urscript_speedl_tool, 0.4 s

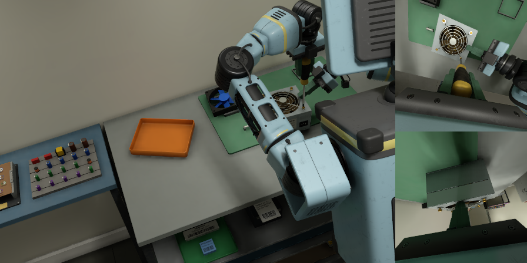R 234 1122 1231, -78 60 -19, 24 0 -97, 0. L 227 965 1177, 0 100 0, 93 0 37, 31. Base. Camera 1235, -9 71 69, 99 13 0

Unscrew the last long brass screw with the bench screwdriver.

speedl(in_tool([0.000, 0.000, 0.000, 0.00, 0.00, 0.00]), a=5) # right
rq_move(254) # right
speedl(in_tool([-0.002, 0.008, 0.000, 0.00, -0.01, 2.22]), a=5) # left
rq_move(255) # left
set_base([0.000, 0.000, 0.000])
